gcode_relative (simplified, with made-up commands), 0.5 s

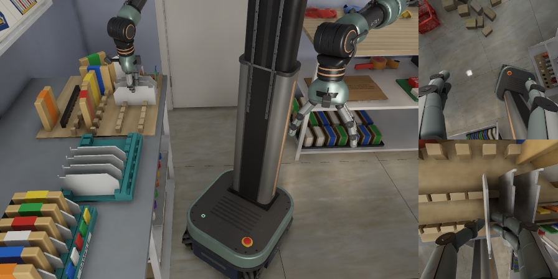R 170 -424 94, -9 -7 -99, -78 -62 11, 12, tips 0 -15 145, 12 14 147, -12 14 146. L 203 308 222, 16 16 -97, 21 -97 -12, 126, tips 0 75 145, 12 -74 147, -12 -74 147. Base. Camera 881 442 741, -62 -44 -65, -58 82 0

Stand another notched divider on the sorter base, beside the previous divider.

T1 G91 G1 X0.4 Y-0.5 Z-0.4 A0.0 B0.0 C0.0 S0.0
T1 M100 (thumb) 0.0 7.2 0.0
T1 M100 (index) 0.0 -8.4 0.1
T1 M100 (middle) 0.0 -6.7 0.2
